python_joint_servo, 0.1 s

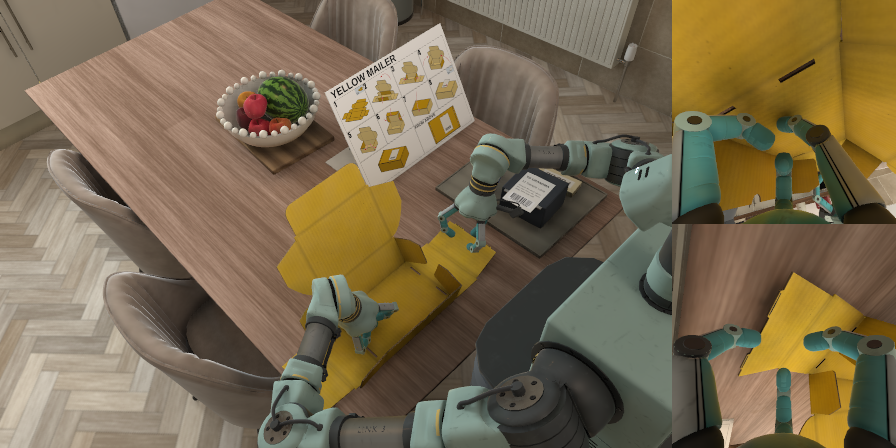R joints 49 44 -58 101 -138 102 106, 470 -203 41, 0 28 -96, 0 96 28, 50, tips 0 -36 136, 27 16 132, -28 16 133. L joints 54 38 -73 99 -127 79 34, 469 99 16, 2 -43 -90, 100 3 1, 10, tips 0 -1 145, 17 -10 109, -16 -10 108. Torso joints 361. Base. Camera -48 526 1127, 54 -38 -75, -66 -75 -9
right.servo_j([0.853, 0.770, -1.005, 1.766, -2.415, 1.775, 1.843])
right.gripper.move(0.050)
right.move_thumb(0.000, -0.036, 0.136)
right.move_index(0.027, 0.016, 0.132)
right.move_middle(-0.028, 0.016, 0.133)
left.servo_j([0.943, 0.667, -1.271, 1.734, -2.217, 1.371, 0.586])
left.gripper.move(0.010)
left.move_thumb(0.000, -0.001, 0.145)
left.move_index(0.017, -0.010, 0.109)
left.move_middle(-0.016, -0.010, 0.108)
torso.move(0.361)
base.move(0.000, 0.000, 0.000)

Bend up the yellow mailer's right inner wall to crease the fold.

right.servo_j([0.771, 0.785, -0.865, 1.742, -2.234, 1.679, 1.777])
right.gripper.move(0.035)
right.move_thumb(0.000, -0.023, 0.133)
right.move_index(0.028, 0.016, 0.133)
left.servo_j([0.921, 0.655, -1.280, 1.704, -2.221, 1.351, 0.573])
left.gripper.move(0.027)
left.move_thumb(0.000, 0.026, 0.156)
left.move_index(0.016, -0.010, 0.108)
